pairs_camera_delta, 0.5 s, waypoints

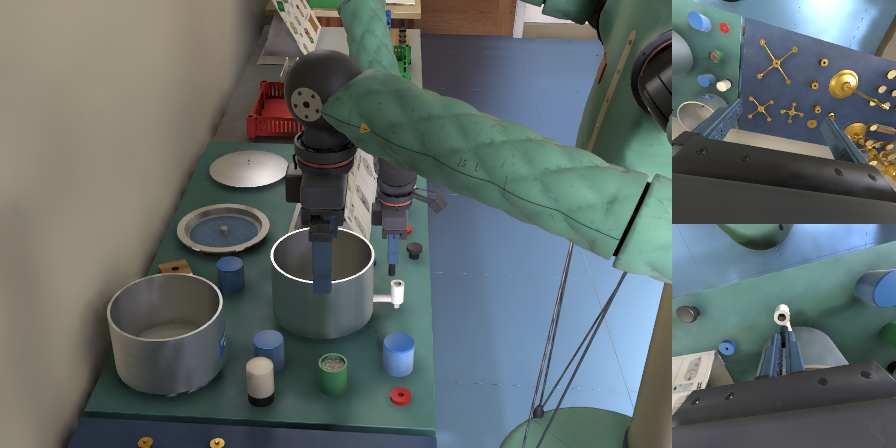R 113 63 1690, 0 85 52, -7 52 -85, 7. L -12 36 1017, 0 86 52, -6 52 -85, 110. Base. Camera 1058, 0 -86 -52

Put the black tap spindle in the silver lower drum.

R: position x=+13 y=+14 z=+9 grip=-6 | L: position x=+0 y=+0 z=+0 | base forward=+0 left=+0 turn_left=+0.0
